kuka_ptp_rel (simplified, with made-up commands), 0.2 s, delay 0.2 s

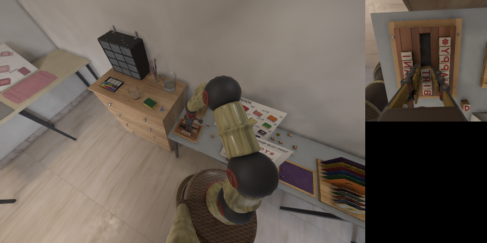R joints -22 21 44 88 1 27 -50, 518 197 52, -1 0 -100, 95 -32 -1, 25. Torso joints 285. Base. Camera 45 203 960, 50 6 -86, 12 -99 0

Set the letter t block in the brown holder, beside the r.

PTP_REL {A1 0.03, A2 0.35, A3 0.15, A4 -0.17, A5 0.01, A6 -0.33, A7 -0.04}
GRIP(20.3)
